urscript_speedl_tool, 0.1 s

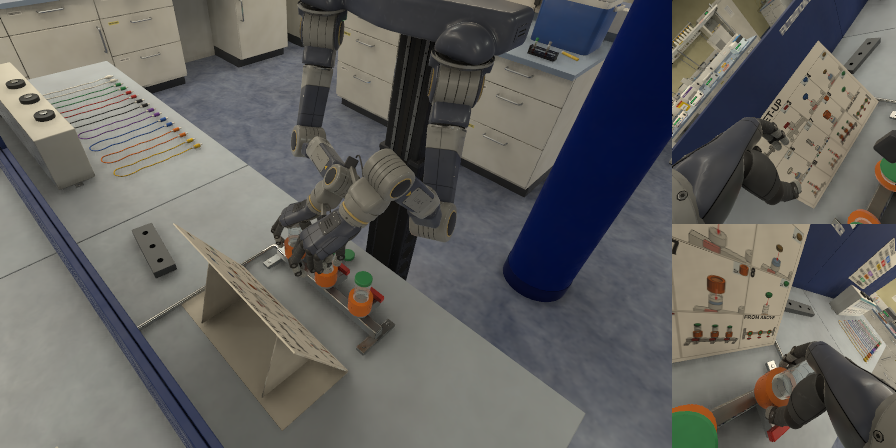R -75 788 767, 0 100 1, -99 0 11, 59, tips 15 9 125, 24 83 126, 7 83 125, -10 43 56, -22 42 51. L -5 613 538, 0 100 0, 95 0 32, 56, tips 15 -11 124, 24 -82 126, 6 -82 125, -10 -40 66, -22 -39 59. Base. Camera 895, 3 68 73, 100 -4 0

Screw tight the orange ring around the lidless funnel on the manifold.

speedl(in_tool([0.000, 0.000, 0.000, 0.00, 0.00, 0.00]), a=5) # right
rq_move(86) # right
set_thumb([0.000, 0.000, 0.000]) # right
set_index([0.000, 0.012, 0.000]) # right
set_middle([0.000, 0.000, 0.000]) # right
set_ring([0.001, -0.023, 0.022]) # right
set_little([-0.005, -0.006, 0.017]) # right
speedl(in_tool([0.000, 0.000, 0.000, 0.00, 0.00, 0.00]), a=5) # left
rq_move(106) # left
set_thumb([0.000, 0.000, 0.000]) # left
set_index([0.000, 0.000, 0.000]) # left
set_middle([0.000, 0.000, 0.000]) # left
set_ring([0.000, 0.000, 0.000]) # left
set_little([0.000, 0.000, 0.000]) # left
set_base([0.000, 0.000, 0.00])
